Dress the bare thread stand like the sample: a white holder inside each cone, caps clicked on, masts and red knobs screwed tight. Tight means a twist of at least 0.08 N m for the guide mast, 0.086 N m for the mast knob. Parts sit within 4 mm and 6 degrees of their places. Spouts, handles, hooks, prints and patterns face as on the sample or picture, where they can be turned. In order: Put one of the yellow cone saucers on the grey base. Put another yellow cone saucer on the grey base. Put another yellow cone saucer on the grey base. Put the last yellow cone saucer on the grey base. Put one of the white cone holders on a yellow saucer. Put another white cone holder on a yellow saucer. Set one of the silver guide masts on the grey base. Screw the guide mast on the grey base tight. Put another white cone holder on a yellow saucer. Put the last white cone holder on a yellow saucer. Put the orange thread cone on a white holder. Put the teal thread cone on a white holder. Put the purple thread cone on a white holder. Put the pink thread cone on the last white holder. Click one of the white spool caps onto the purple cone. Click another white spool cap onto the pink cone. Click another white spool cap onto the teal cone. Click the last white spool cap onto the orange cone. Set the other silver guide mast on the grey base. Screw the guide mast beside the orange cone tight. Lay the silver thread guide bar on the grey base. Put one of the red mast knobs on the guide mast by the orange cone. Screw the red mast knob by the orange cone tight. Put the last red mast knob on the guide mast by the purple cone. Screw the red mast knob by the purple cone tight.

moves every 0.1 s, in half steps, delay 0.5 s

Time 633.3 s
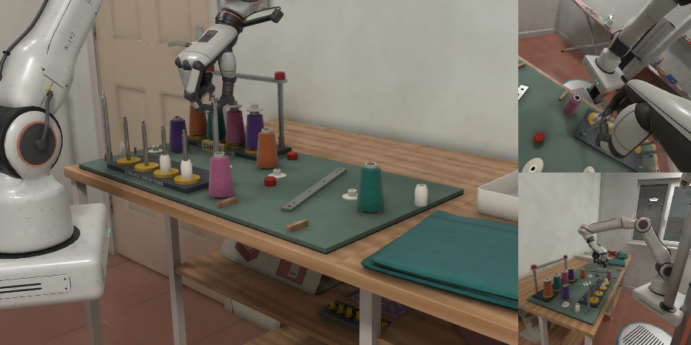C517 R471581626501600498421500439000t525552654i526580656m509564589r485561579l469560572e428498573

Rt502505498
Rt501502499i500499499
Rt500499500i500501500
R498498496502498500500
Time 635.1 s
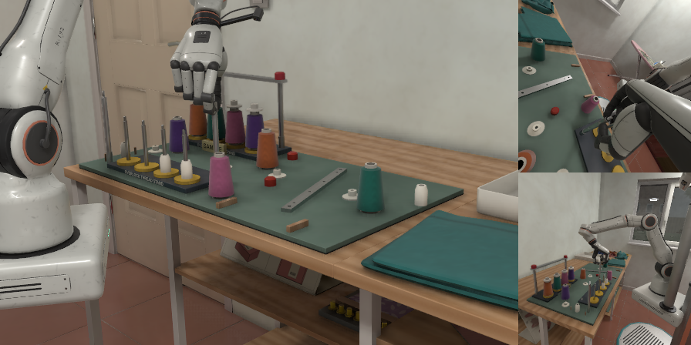C517 R471581624499600501496501400005t525547655i525585656m509563598r486558587l469556578e417493570

R500496498502394498500m500500503r500500503l501500502
R502496498502404498500l500500502
R502496498504414498500
R500498498504422500500l500499501
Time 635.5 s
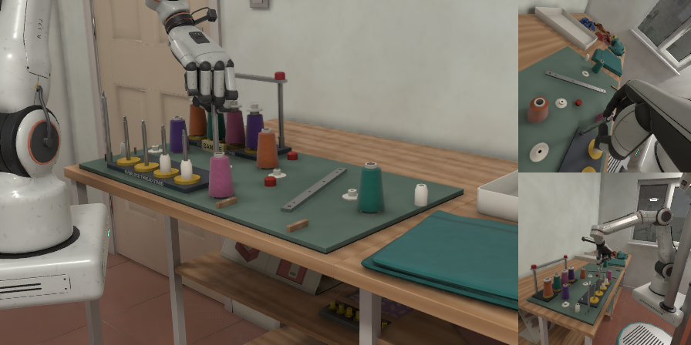C517 R472581624499600499570500429005t525547655i526585656m509562601r486557590l469556581e405484554

R500498498504434498500
R502496498504448498500
R502496500504458498500
R502496500502462500500
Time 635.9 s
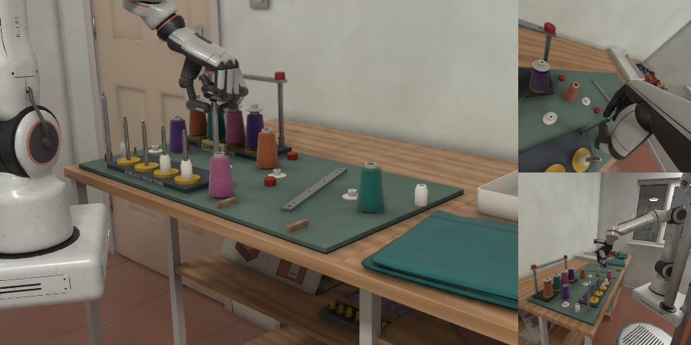C517 R472581624499600498600501498005t525547655i526586656m509562605r486557593l470556583e396481533

R502496498502462500500
R502496498504462500500
R502498500504462500500
R502498500502462500500
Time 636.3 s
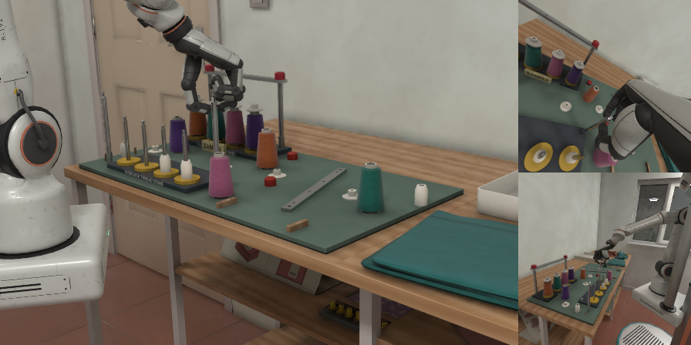C517 R472581624500600498588501547005t525547655i526586656m509562605r486557594l469555584e390481524

R502498500502462500500
R502498500502464502500
R500498500502464502500
R500498500502460502500
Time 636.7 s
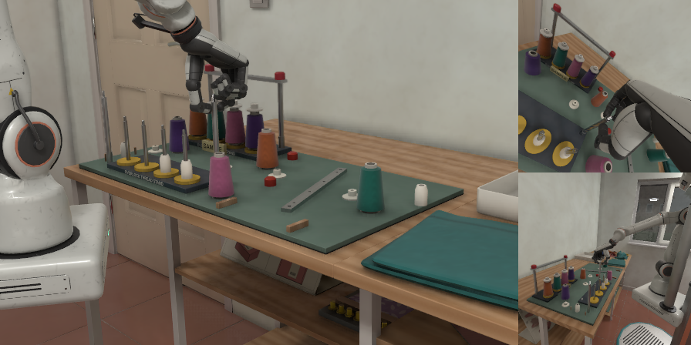C517 R473581624500600498571501570005t525547655i526586656m509562605r486557594l469555584e389481524

R500498500502452502500
R502500502502448502500
R502498502502448502500
R500498500500442502500
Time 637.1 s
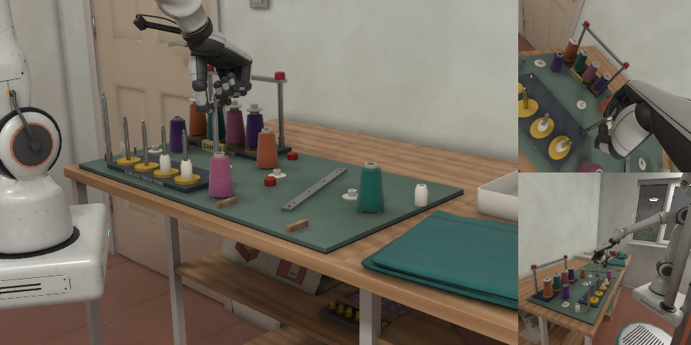C517 R473581624501600499548501587005t525547655i526586656m509562605r486557594l469555584e390481527

R498500500500428502500
R498502502500420502500
R498500500500412504500
R496500500498402504500
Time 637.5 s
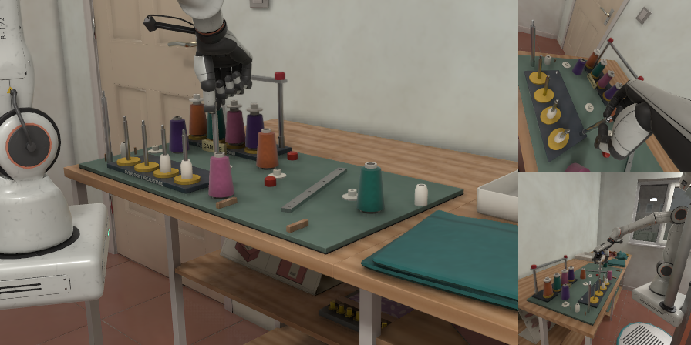C517 R473581625501600499516501599005t525547655i526586656m509562605r486557594l469555584e396481532

R496500500498398504500
R496500500498398504500
R496500500496428504500
R498502500496470504500
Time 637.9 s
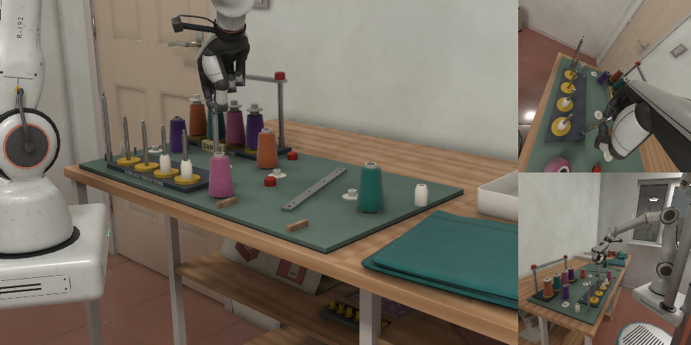C517 R473581625502600500465501594005t525547655i526586656m509562605r486557594l469555584e408482540

hold
hold
hold
hold
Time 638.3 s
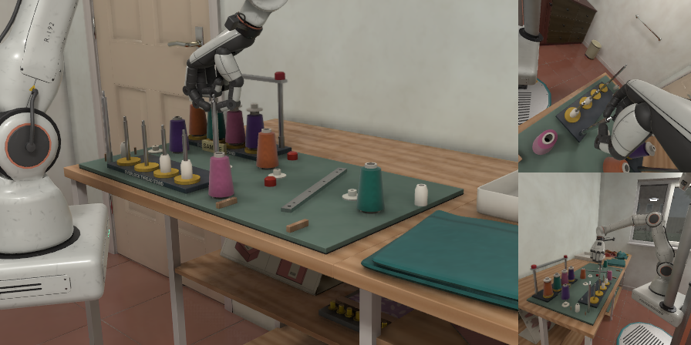C517 R472580626501600501410500544005t525547655i526586656m509562605r486557594l469555584e424489554

Rt500504500i500497500
R498498498500502500500t499505500i500495500
R498498498500508500500
R498498498500518498500t500500499i500500499
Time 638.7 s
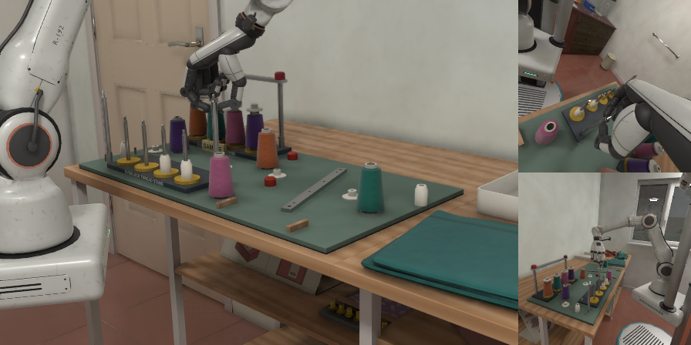C517 R472581626500600500405500532005t525547655i526586656m509562605r486557594l469555584e427491557

R500498498500546498500t500502498i500499499m500500498r500500498l501501499
R500498496500576500500t501504497i501497498m500500495r500500496l501501496
R501496494502594498500r500500496l501501496
R501496494502600496500t501505499i500497499m500500495r500500496l501501496
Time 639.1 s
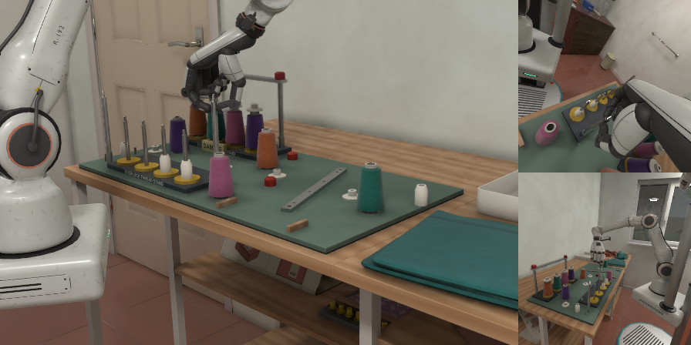C517 R472581626499600499406500533001t524550655i526582657m509562605r486557594l469555584e427491558

R501494494502596496500m500500496r500500496l501501497
R501494494502588498500i500497499m500500496r500500496l501501497
R498496496504580496500t502505498i501496499m500500496r500501496l500501497
R498496496504568496500m500500496r500501496l500501497
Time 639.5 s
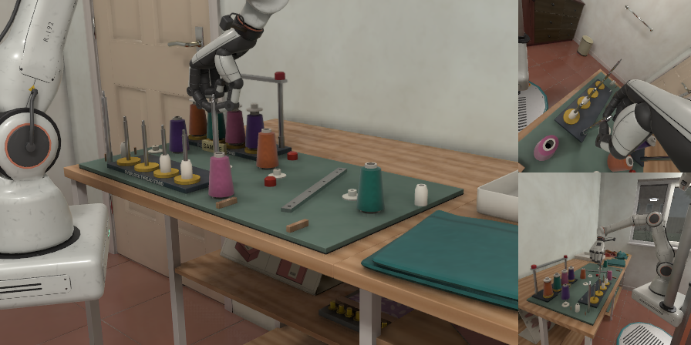C517 R473581626499600498427501568000t524551654i526581655m509562602r486557591l470556582e422487552

R498496496502558496500m500500496r499501496l500501497
R498496498500554496500m500500496r499501496l500501497
R496496498500550496500m500501497
R496496498500544496500m500501497r500502498
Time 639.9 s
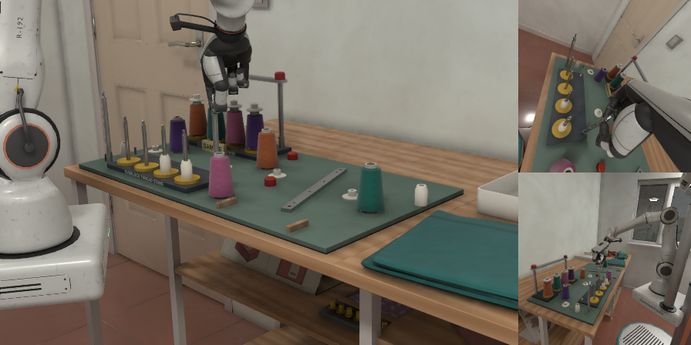C517 R473581625498600498488502599000t524551654i526581656m509562596r486557586l470557577e406482539

R498498498500540498500
R498498498500538498500
R498496498498538498500
R496496498498536498500
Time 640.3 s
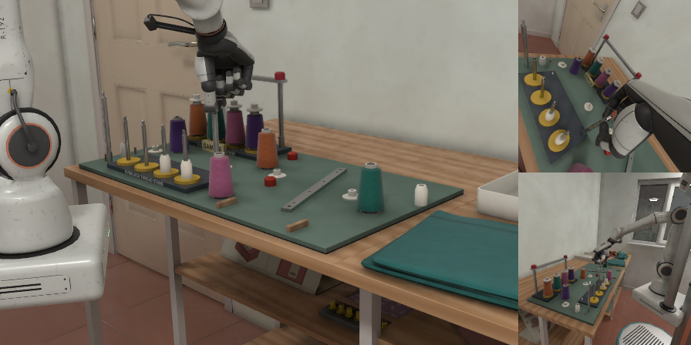C517 R473581624499600499531501595000t524551655i526580656m509562591r486558581l469559573e394481531

R498498500500538498500
R498498500500540498500
R496496498498540498500
R498498498498540498500
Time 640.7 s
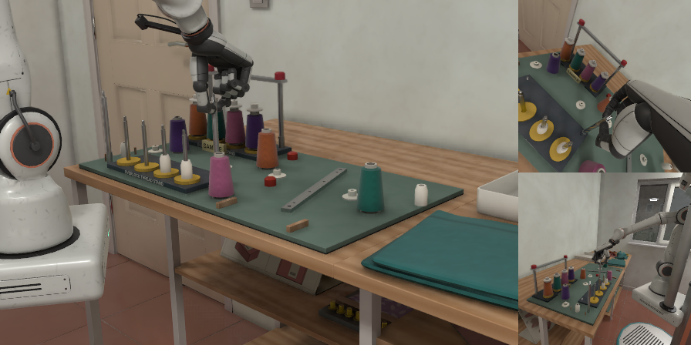C517 R473581624499600500558501581000t524551654i526580656m509563589r486560580l469559573e390481526

R498498500498538498500
R498498500498542498500
R498498500498556500500
R498498500498570500500
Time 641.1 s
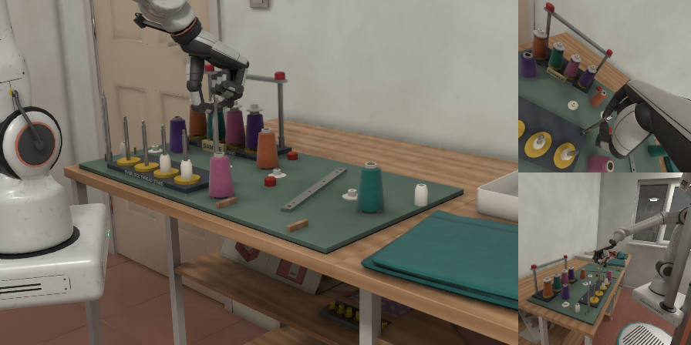C517 R473581624499600500581501558000t524551654i526581656m509563589r486560580l469559573e389481523

R496498500498580498500
R496498500498592498500
R496498500498600500500
R496498502498604502500
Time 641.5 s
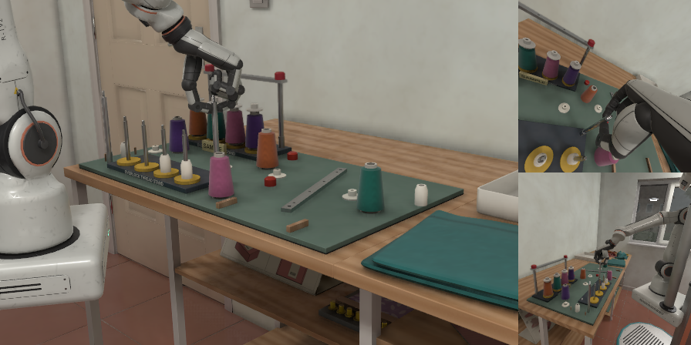C517 R472581623500600500594500533000t524551654i526581656m509563589r486560580l469559573e391481525

R498498502498606502500
R498498502496608502500
R498498502498608502500
R500500502498608502500
